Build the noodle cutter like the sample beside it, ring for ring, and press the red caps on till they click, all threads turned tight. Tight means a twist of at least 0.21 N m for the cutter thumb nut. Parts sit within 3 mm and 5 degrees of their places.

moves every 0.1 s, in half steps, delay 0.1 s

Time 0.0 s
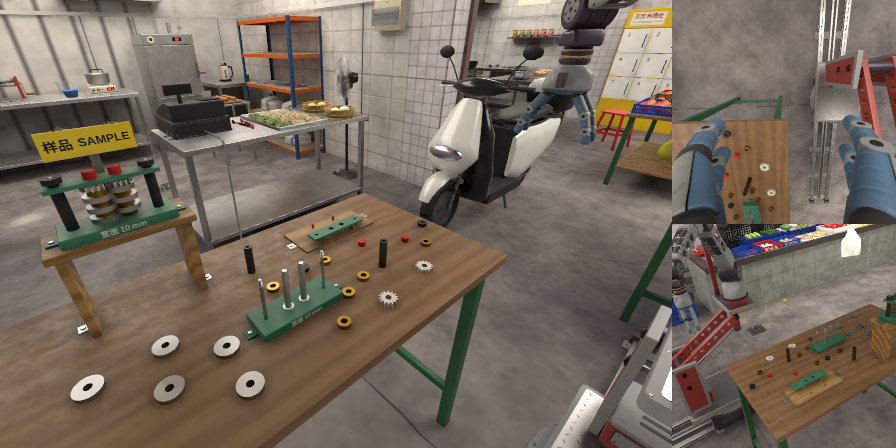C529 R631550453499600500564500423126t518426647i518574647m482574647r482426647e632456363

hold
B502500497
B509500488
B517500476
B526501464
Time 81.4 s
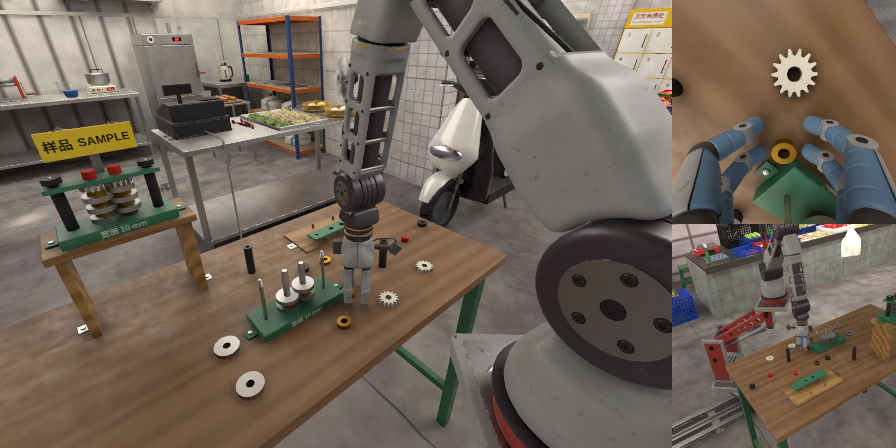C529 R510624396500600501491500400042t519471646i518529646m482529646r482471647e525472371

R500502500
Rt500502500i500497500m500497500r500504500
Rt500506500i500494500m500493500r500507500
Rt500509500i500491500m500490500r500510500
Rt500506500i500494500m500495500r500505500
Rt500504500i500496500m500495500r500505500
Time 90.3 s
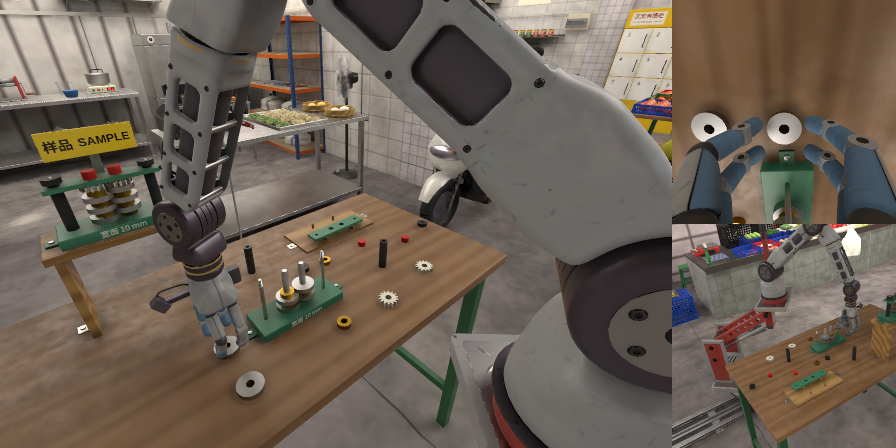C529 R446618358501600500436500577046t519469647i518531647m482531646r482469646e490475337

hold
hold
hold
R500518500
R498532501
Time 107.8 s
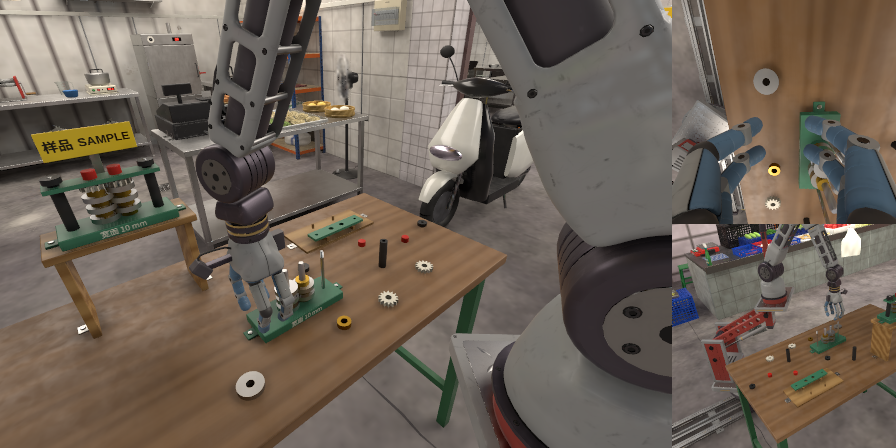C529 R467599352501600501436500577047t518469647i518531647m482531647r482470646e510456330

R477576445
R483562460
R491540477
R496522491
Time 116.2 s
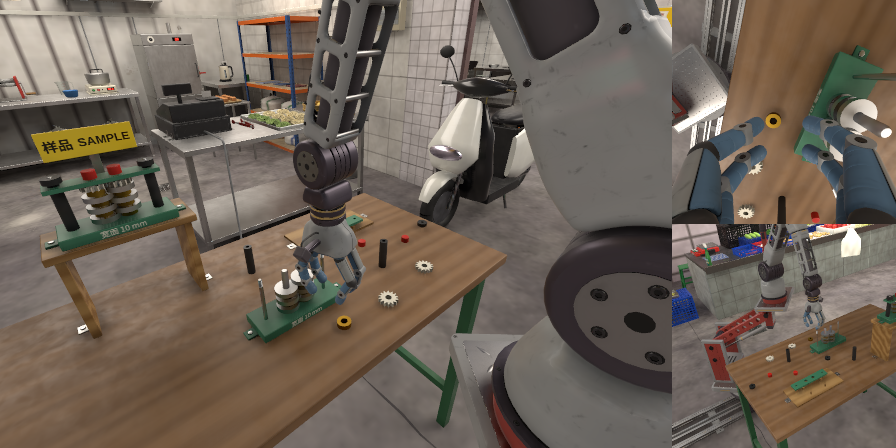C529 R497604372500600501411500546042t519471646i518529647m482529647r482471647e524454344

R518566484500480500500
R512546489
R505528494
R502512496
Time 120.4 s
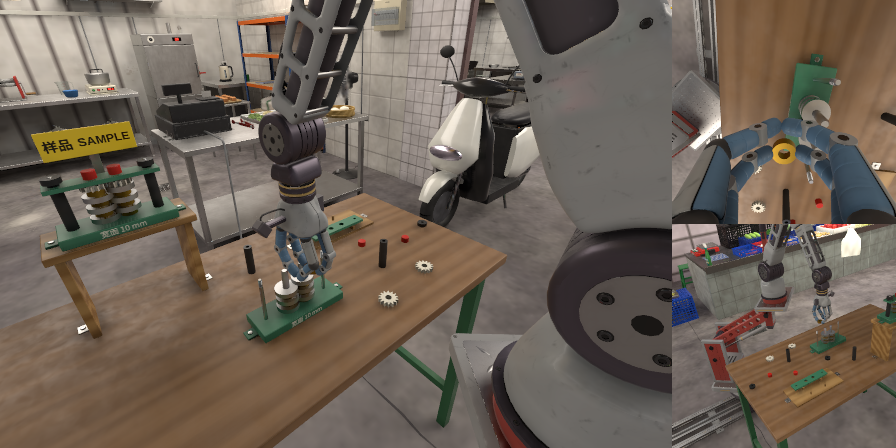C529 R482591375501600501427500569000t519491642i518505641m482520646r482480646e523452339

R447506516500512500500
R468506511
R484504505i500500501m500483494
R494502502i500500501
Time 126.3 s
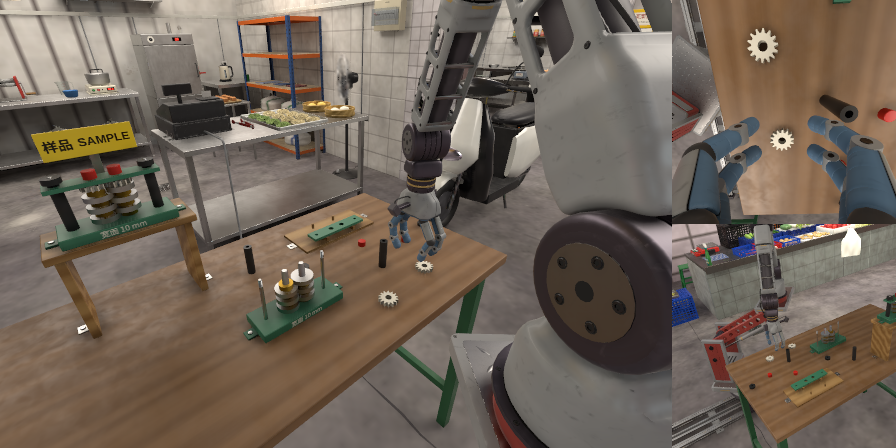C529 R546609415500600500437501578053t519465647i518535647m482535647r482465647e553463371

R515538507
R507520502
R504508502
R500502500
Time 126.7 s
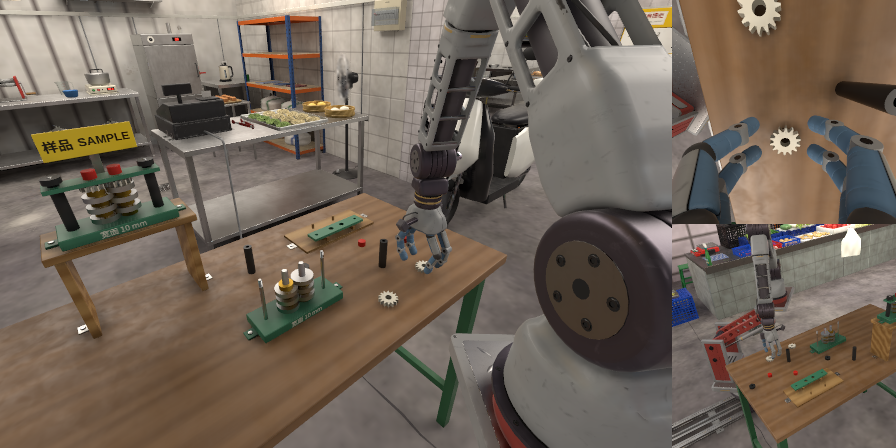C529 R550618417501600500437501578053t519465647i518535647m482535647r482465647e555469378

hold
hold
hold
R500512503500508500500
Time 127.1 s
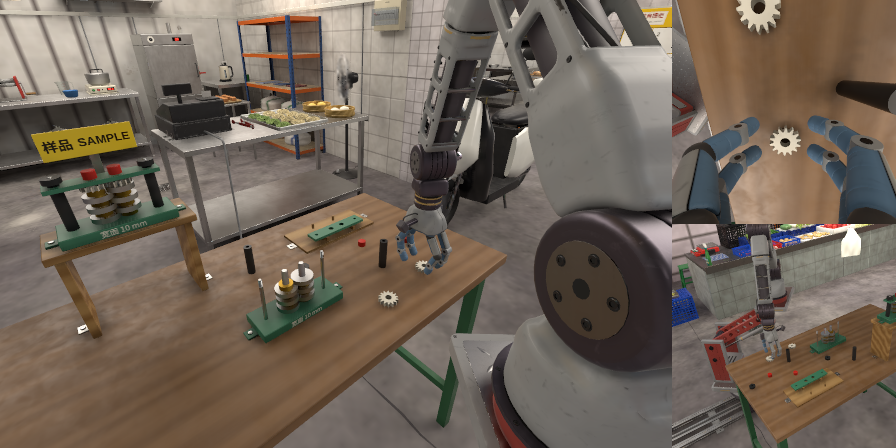C529 R550618417501600500437501578053t519465647i518535647m482535647r482465647e555469379

R499524506500516500500
R498528504500512500500
R498522501
R498516501
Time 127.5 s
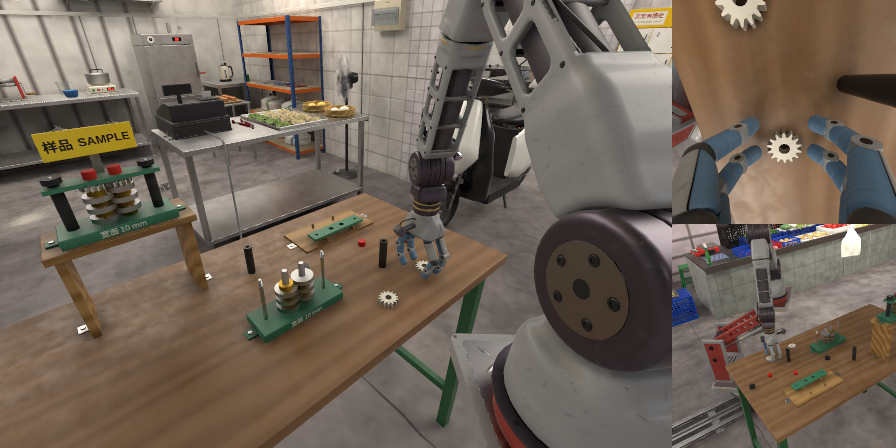C529 R550623418501600500443501582053t519465647i518535647m482535647r482465647e555472381

R500510500
hold
hold
Rt500504500i500497500m500496500r500503500
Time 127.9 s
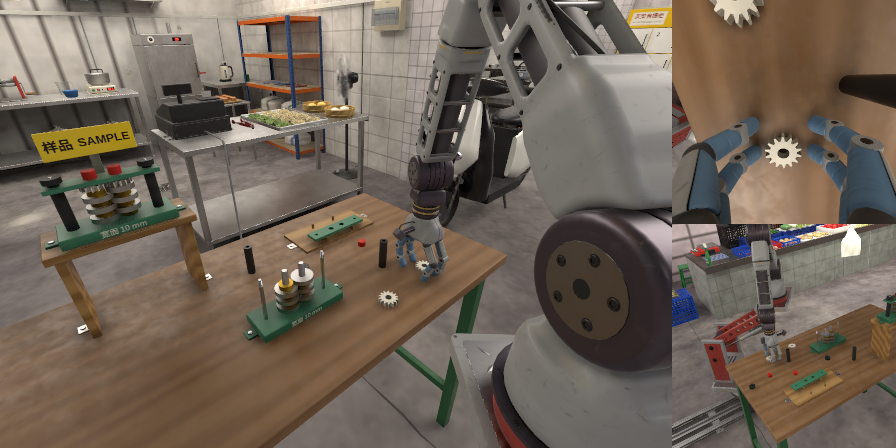C529 R550624418501600500443500582053t519465647i518534646m482535647r482465647e554474383

Rt500505500i500495500m500495500r500507500
Rt500505500r500505500
Rt500505500m500495500r500505500
Rt500505500i500495500m500495500r500505500
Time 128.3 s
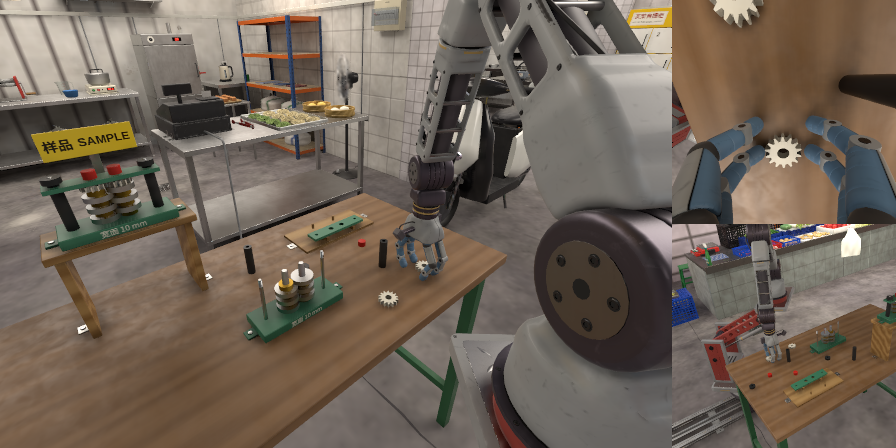C529 R550624418501600500443500582046t519470647i518532646m482531647r482469647e554474383

Rm500495500r500505500
Ri500495500m500496500
Ri500495500m500499500r500501500
Rt500506499i500492499m500491498r500509498
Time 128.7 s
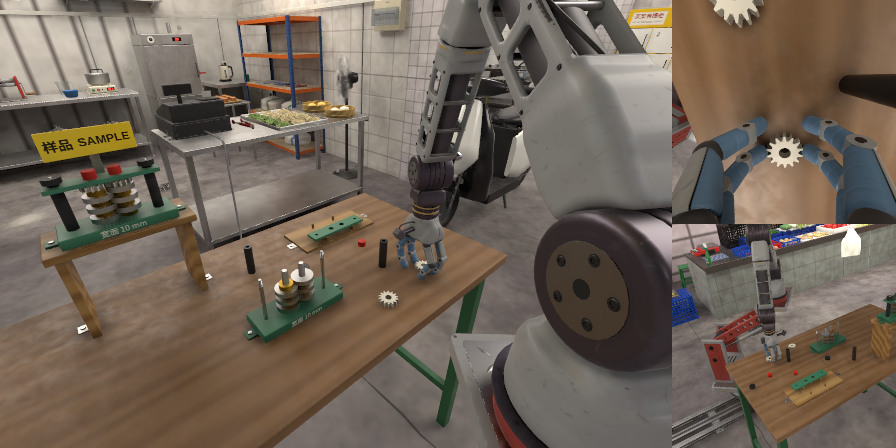C529 R550624418501600500443500582037t519475647i518527646m482529647r482472647e554474383

Rt500512496i500485496m500482495r500518495
R500496500t500513496i500485495m500479494r500520494
R500480500t500494501i500505501m500497500r500502500
R495454496
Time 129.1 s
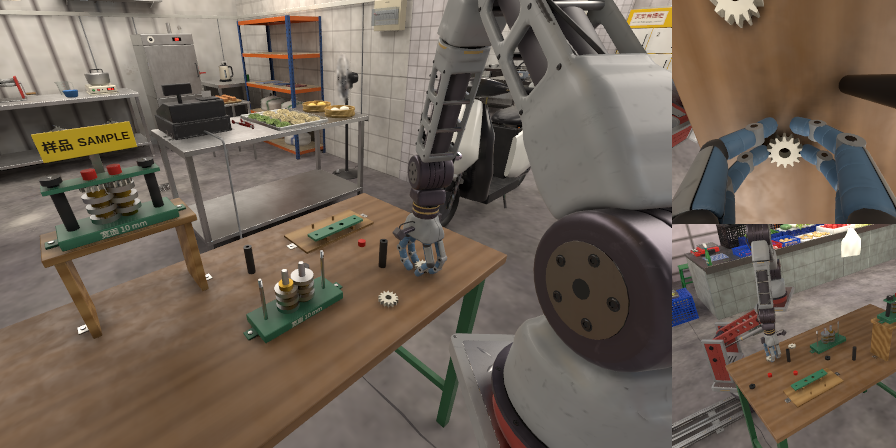C529 R550623418501600500443500582011t519486643i518513643m482527646r482474646e554474383

R487426492m500496500r500502500
R473410487t500497501
R459408481500498500500i500502501m500495500r500504500
R441418474m500494500
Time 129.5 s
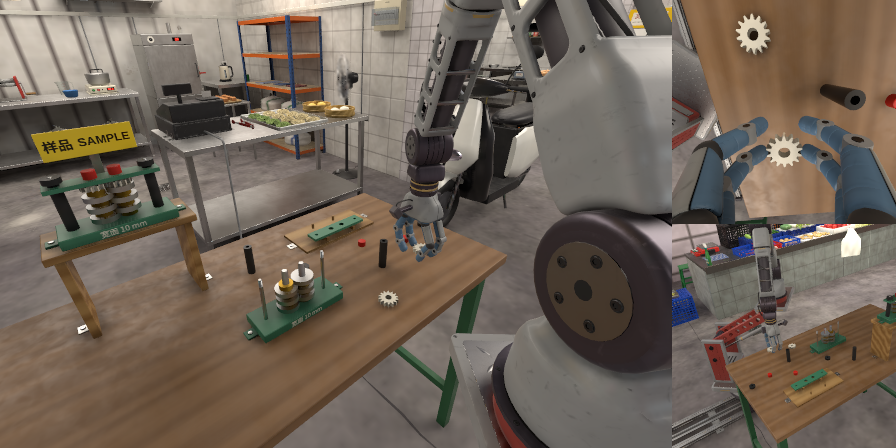C529 R546607416501600500443500582034t519475646i518525646m482528647r482472647e554464372

R428430466500496500500m500494499r500505499
R417444462r500506499
R411456456498496501500m500494498r500507498
R407468454
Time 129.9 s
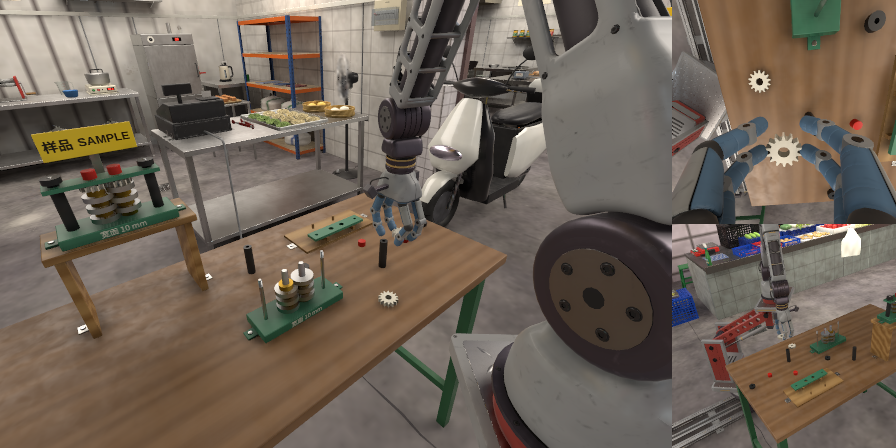C529 R530593408501600501441500581035t519475647i518526647m482527647r482472648e547454357

R405476455500496500500m500493498r500508498
R402486455500496500500
R401492453r500508498
R403498452498498501500m500492498r500509498
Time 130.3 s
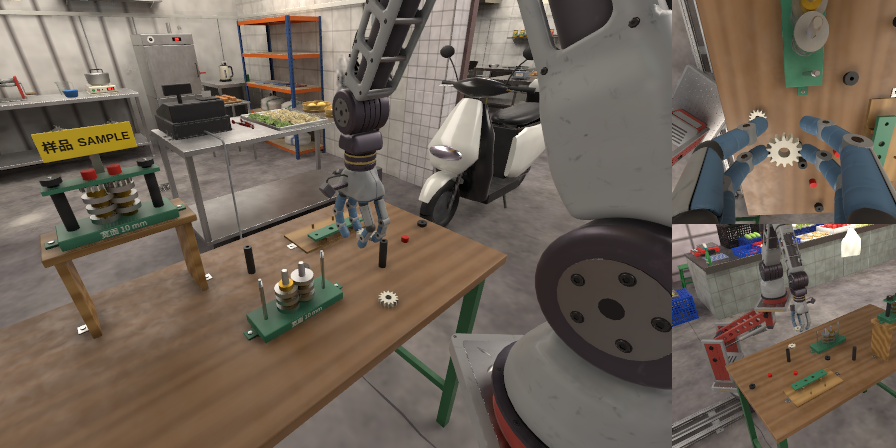C529 R509588398501600501439500579035t519475647i518526647m482527647r482473647e539451349

R403502452498496501500
R402506455m500491498
R402510455500498503500r500510498
R406512457501498502500r500510497
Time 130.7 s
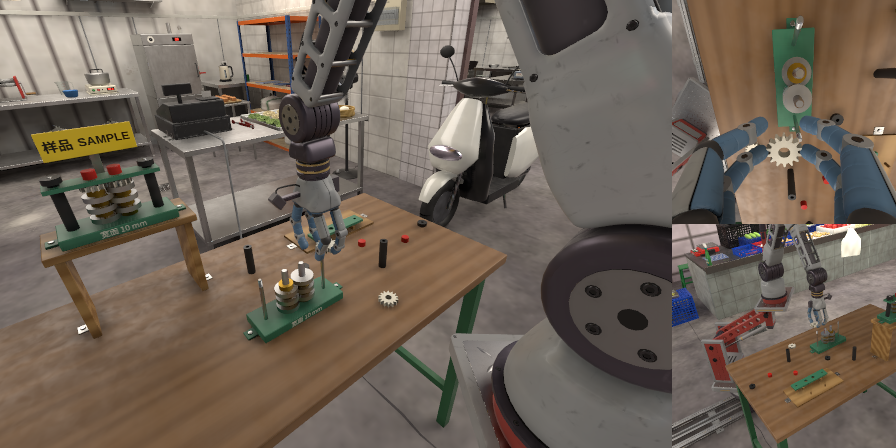C529 R487589388501600500437501578035t519475647i518526647m482527647r482473647e528452344

R416514460500498500500m500490497
R435512469r500511497
R457508479
R479504488m500489497
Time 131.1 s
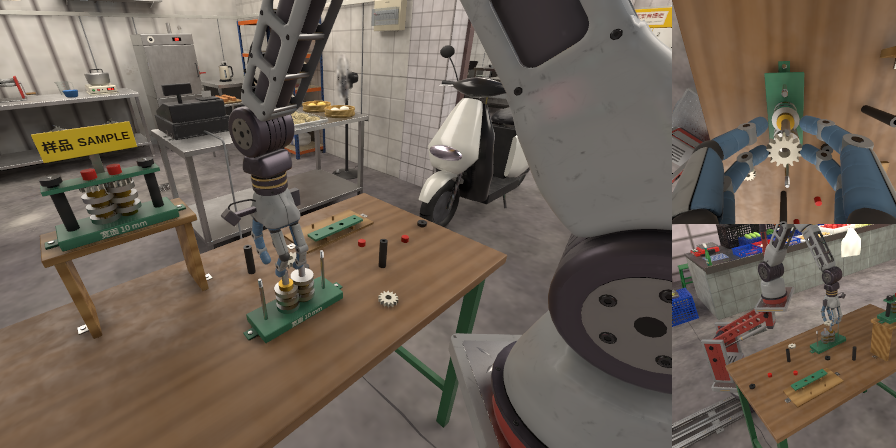C529 R471591380502600501436501577035t519475647i518526647m482527647r482473647e518456342

R490502497r500511497
R497500500r500512497
Rm500488497
hold
Rr500513497
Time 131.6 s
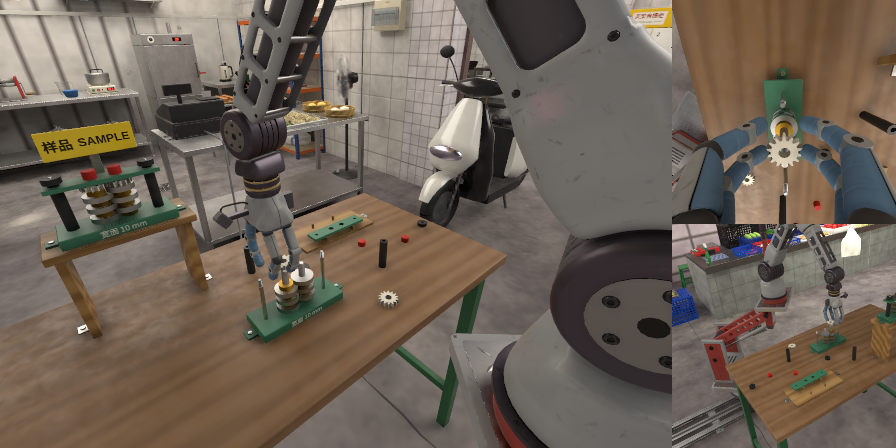C529 R469592379501600500436500577035t519475647i518526647m482527647r482473647e516457341

Rm500487497
hold
Rr500513497
R500504500r500514497
R499512498m500486496
R499518498
R499516498r500514496
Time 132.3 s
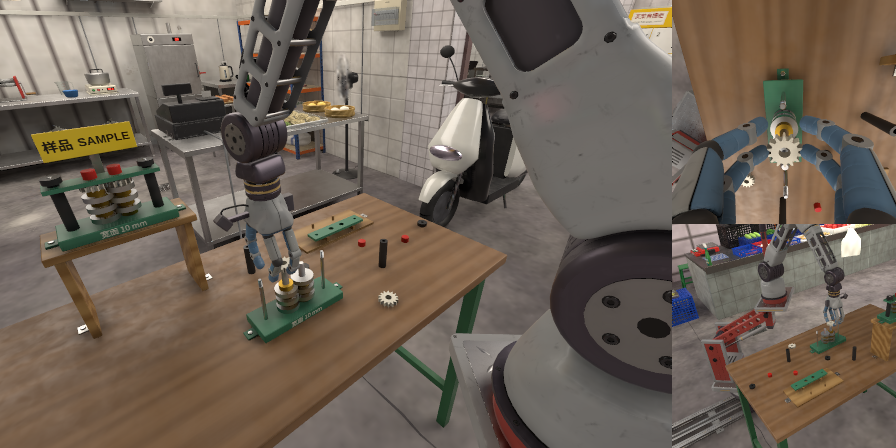C529 R469593379501600500436501577035t519475647i518526647m482527647r482474647e515457342

R500516500m500485496r500515496
R500522500
R500528500
R500530500m500484496
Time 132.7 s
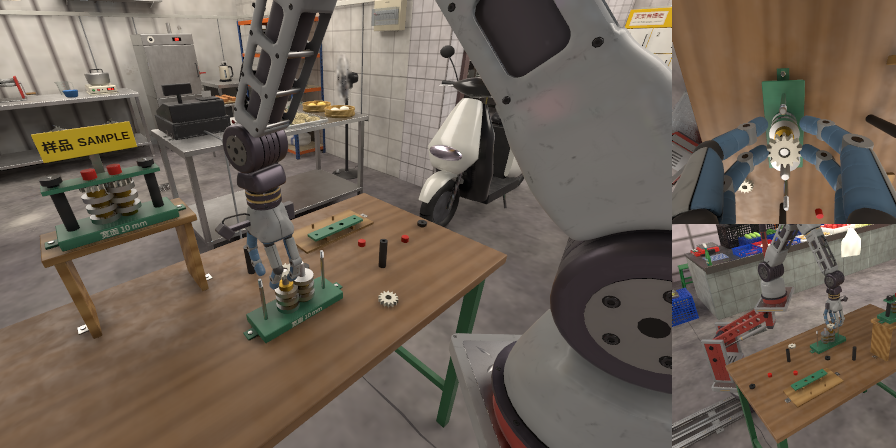C529 R469598379501600500436501577035t519475647i518526647m482527647r482473647e513459343

R500526500r500516495
R500516500
R499508498
Rr500516495
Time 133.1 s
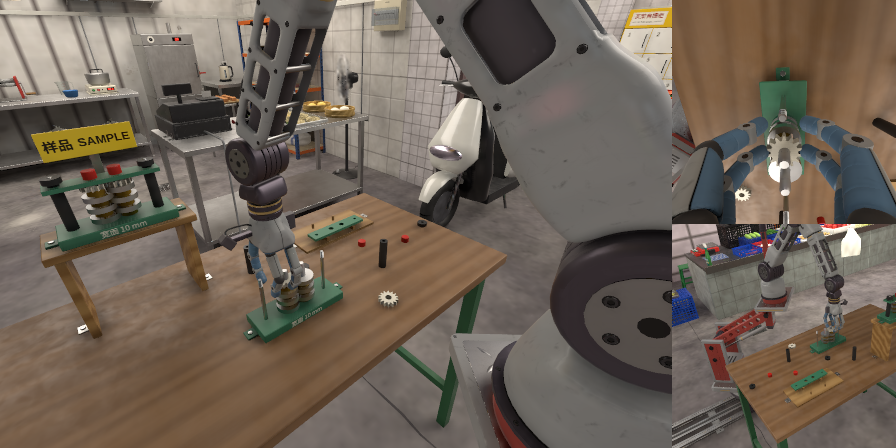C529 R469602379501600500436500577035t519475647i518526647m482526647r482474647e510462345

Rm500483495
Rr500517495
hold
Rt500496500i500503500m500487496r500513495
Rt500493500i500507500m500491497r500509496
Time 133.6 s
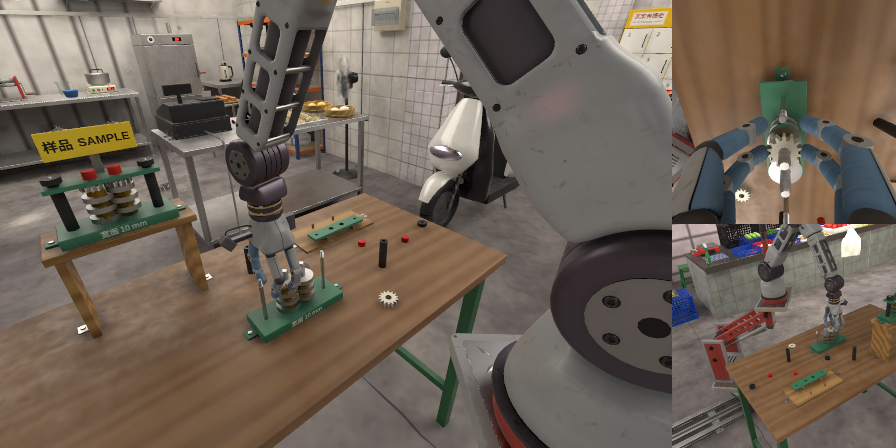C529 R469603379501600500436500577035t519475647i518526647m482526647r482474647e510462345

Rt500490500i500510500m500496497r500504497
Rt500489500i500511500m500501498r500499498
Rt500491500i500509500m500505499r500495499
Ri500506500m500507500r500493500
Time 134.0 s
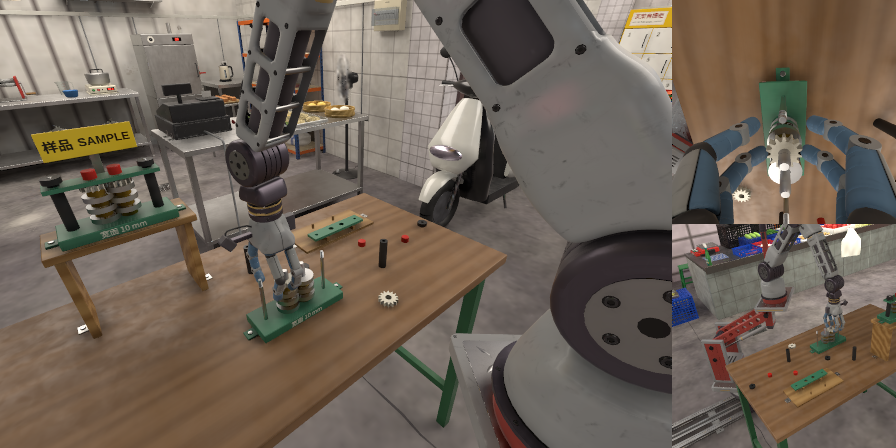C529 R469603379501600500436500577055t519464647i518535647m482528645r482472645e510462345

Rm500508501r500491501
Rm500509501r500491502
Rm500507501
Rr500496501
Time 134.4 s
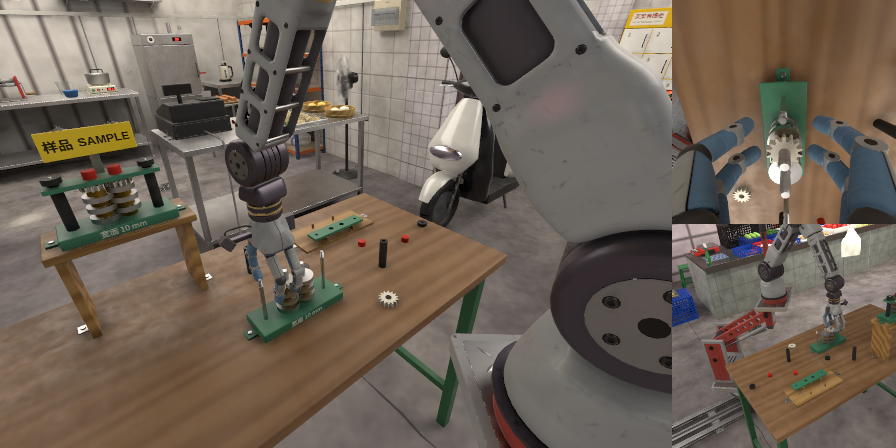C529 R469603378501600500436500577065t519459647i518540647m482537646r482463646e510462345

hold
hold
R501484502t500504500i500497500m500496500r500504500
R503468500t500505500i500495500m500495500r500505500
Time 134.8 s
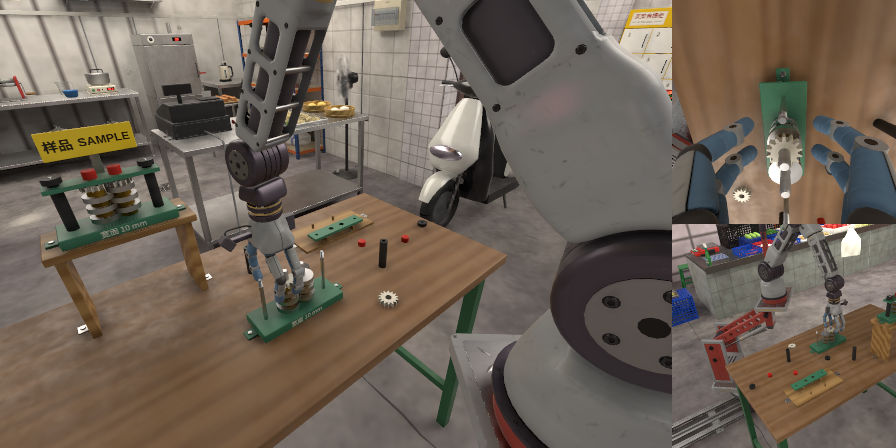C529 R469602378501600500436501577065t519459647i518540647m482540646r482459647e510462345

R510452503t500505500i500495500m500495500r500505500
R525446507t500504499i500493499m500494499r500507499
R557454513t500501500i500499500m500499500r500501500
R586472519500502500500
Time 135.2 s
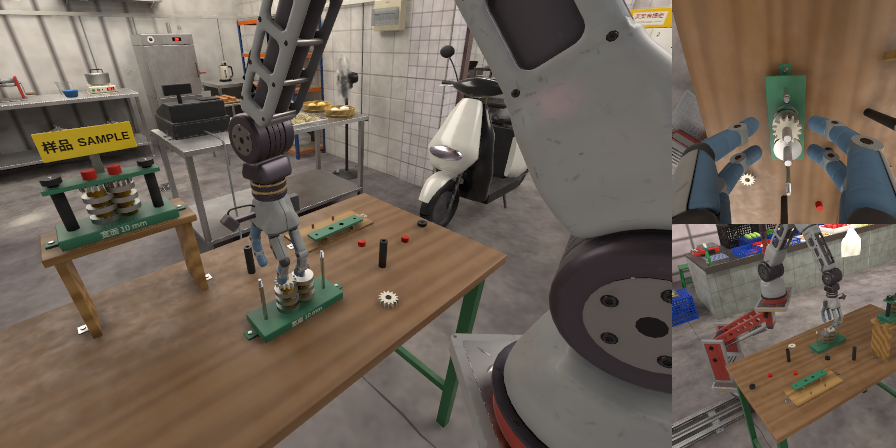C529 R473592380501600501436500577053t519466646i518534646m482534646r482466646e516457342

R601488525500506500500i500501500
R605500525500508500500
R605516525500508500500
R604528523499508498500
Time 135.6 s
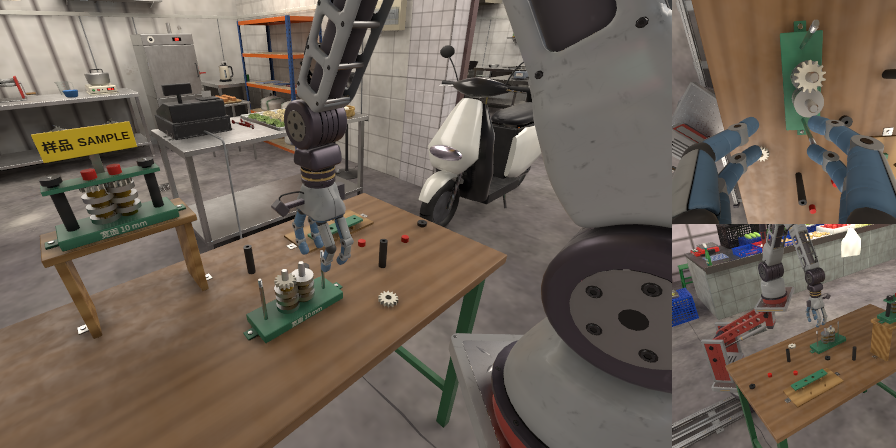C529 R492590384500600500439500579054t519465647i518535646m482535646r482465647e529451342

R598542522499508498500
R593552521502508499500
R584564520502508499500
R577572518500506500500
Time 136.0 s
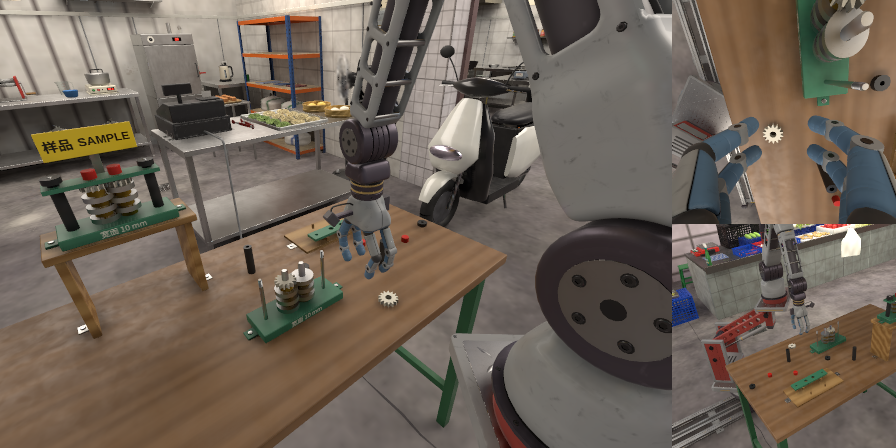C529 R516600390500600500445500583054t519465647i518535646m482535646r482465647e536453351

R566572516500504500500
R553568511500504497500
R535550507
R518530504
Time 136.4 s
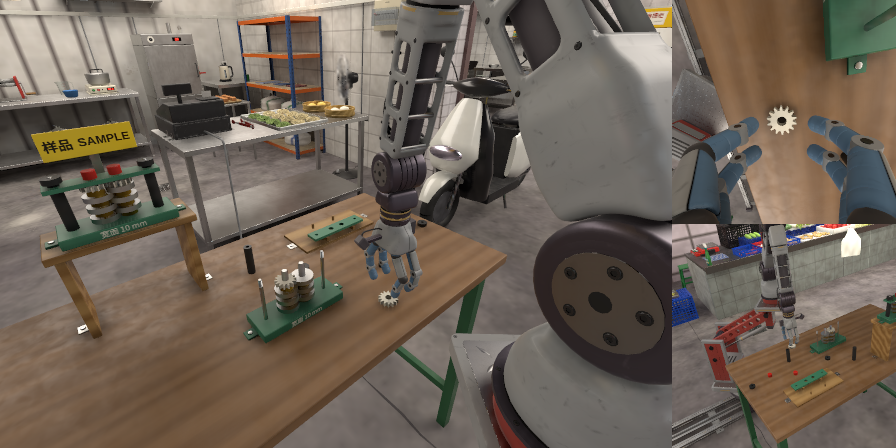C529 R529615393501600500448501585054t519465647i518535646m482535646r482465647e539462366

R508514501
hold
R501500502
hold
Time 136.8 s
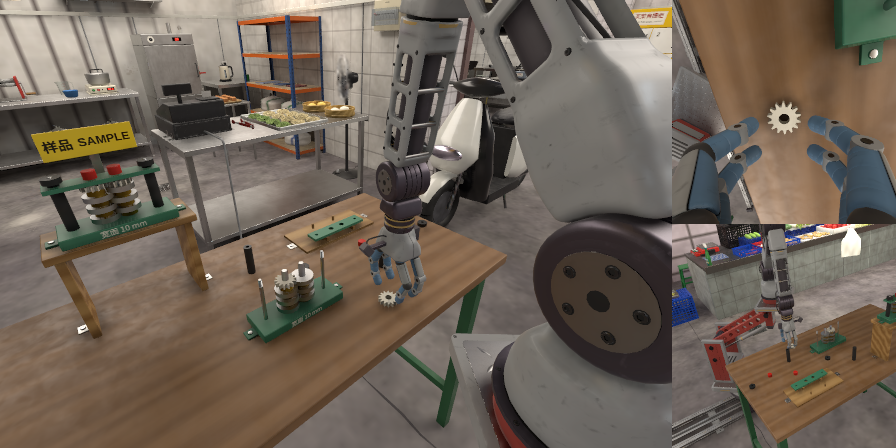C529 R531618393501600500448501585054t519465647i518535646m482535646r482465647e539465370

R500500500
hold
hold
R501518502501498502500
R501532502501496502500
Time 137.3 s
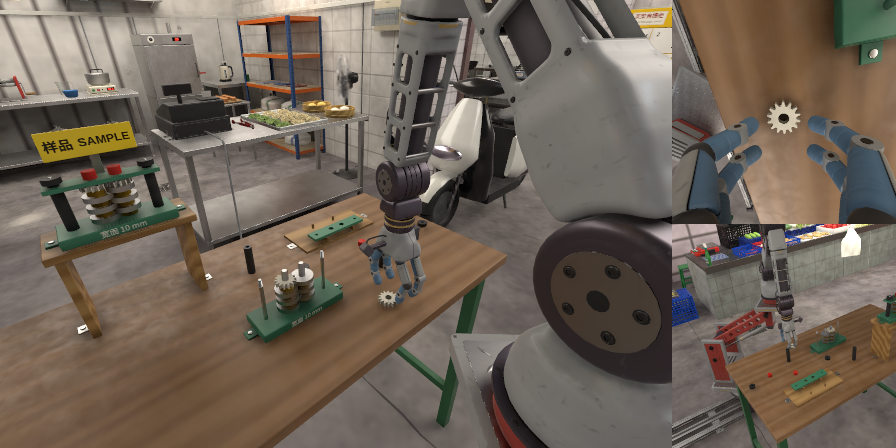C529 R531618393501600500447500585054t519465647i518535646m482535646r482465647e539465370

R501530502
R500520500
R500510500
R500504500
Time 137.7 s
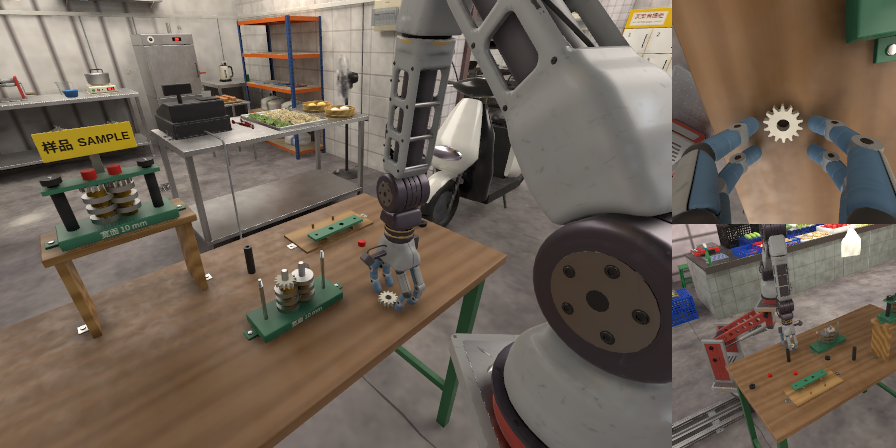C529 R531624394501600501446500584054t519465647i518535646m482535646r482465647e538469374

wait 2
Rt500504500i500497500m500497500r500504500
Rt500507500i500493500m500493500r500507500
Rt500505500i500495500m500495500r500510500
Rt500505500i500496500m500495500r500505500
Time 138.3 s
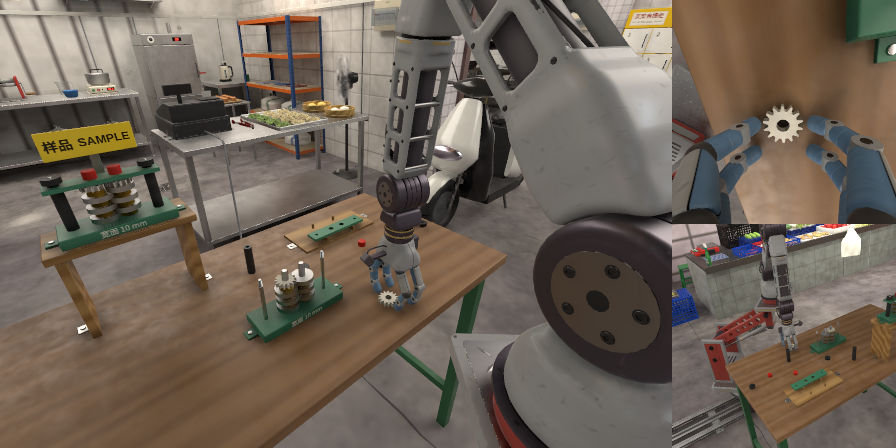C529 R531624394501600501446500584049t519468647i518533646m482533647r482466647e538469374

Rt500505500i500496500m500495500r500505500
Ri500496500r500504500
Rt500501500i500500501m500499500r500501500
Rt500507498i500491498m500492498r500508498
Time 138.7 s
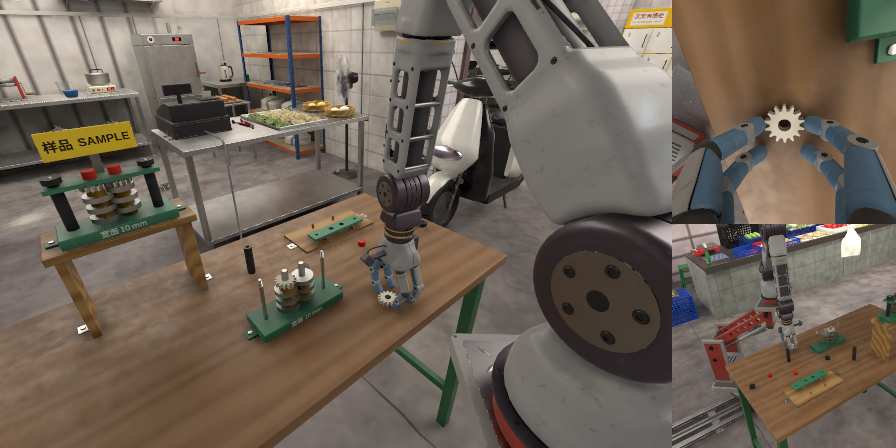C529 R531624394501600500446500584041t519472647i518530646m482527647r482473647e538469374

Rt500514496i500481495m500483495r500517495
Rt500517494i500476492m500478492r500522492
R497496500t500514495i500479493m500487495r500513495
R490486500t500513497i500482496m500498500r500502500
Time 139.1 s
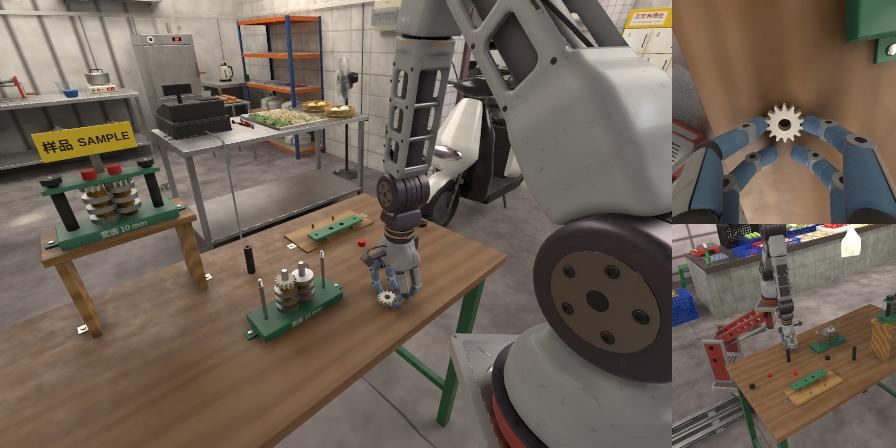C529 R531624394501600501446500584037t519475646i518528646m482511642r482488642e538469375

R477466499499498498500t500510498i500487497m500506503r500493503
R464444499499494498500t500507499i500490498m500509504r500491504
R457426499500490500500t500506499i500492499m500509504r500491504
R453418500500486500500t500505499i500494499m500508503r500493503
